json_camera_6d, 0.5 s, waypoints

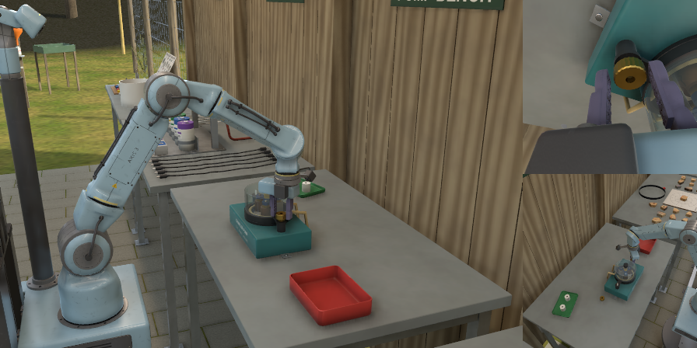R 68 106 1422, 1 95 32, -85 -16 50, 35. Base. Camera 671, -1 -95 -32
{"arm": {"position": [0.068, 0.106, 1.422], "rotation": [-0.524, 0.280, -0.805, -0.852, -0.159, 0.499], "gripper": 0.035}, "base": [0.000, 0.000, 0.000]}

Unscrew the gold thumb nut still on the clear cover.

{"arm": {"position": [0.062, 0.107, 1.419], "rotation": [-0.804, 0.206, -0.557, -0.594, -0.249, 0.765], "gripper": 0.020}, "base": [0.000, 0.000, 0.000]}
